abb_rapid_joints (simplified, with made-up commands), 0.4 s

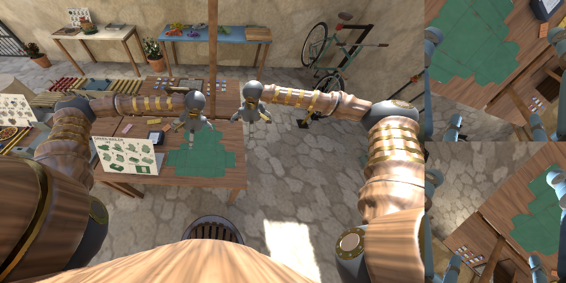R joints 39 83 -98 111 60 -90 -17, 703 -159 1217, 31 -19 -93, 0 98 -20, 195, tips 0 -110 179, 109 0 179, 0 109 179, -109 0 179. L joints 45 78 -98 125 57 -99 -6, 611 172 1216, 29 20 -94, -11 98 18, 195, tips 0 110 179, 110 0 179, 0 -110 179, -110 0 179. Torso joints 609. Base. Camera 110 8 1841, 56 6 -83, 10 -99 0
T_ROB_R: MoveAbsJ [38.9,83.4,-98.4,111.3,59.8,-90.2,-17.4], v10, fine, tool0;
T_ROB_R: g_MoveTo 195.4;
T_ROB_R: Set_thumb [0.0,-109.6,178.9];
T_ROB_R: Set_index [109.4,0.0,179.0];
T_ROB_R: Set_middle [0.0,109.4,179.0];
T_ROB_R: Set_ring [-109.4,0.0,179.0];
T_ROB_L: MoveAbsJ [44.5,78.1,-97.8,125.2,56.7,-99.4,-5.6], v10, fine, tool0;
T_ROB_L: g_MoveTo 195.4;
T_ROB_L: Set_thumb [0.0,109.7,178.9];
T_ROB_L: Set_index [109.8,0.0,178.8];
T_ROB_L: Set_middle [0.0,-109.8,178.8];
T_ROB_L: Set_ring [-109.8,0.0,178.8];
Set_torso [608.6];
Set_base [0.0,0.0,0.0];

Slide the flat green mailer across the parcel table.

T_ROB_R: MoveAbsJ [38.9,83.4,-98.3,111.3,59.9,-90.2,-17.4], v10, fine, tool0;
T_ROB_L: MoveAbsJ [44.3,79.5,-98.5,124.9,57.6,-99.2,-4.4], v20, fine, tool0;
Set_torso [607.7];
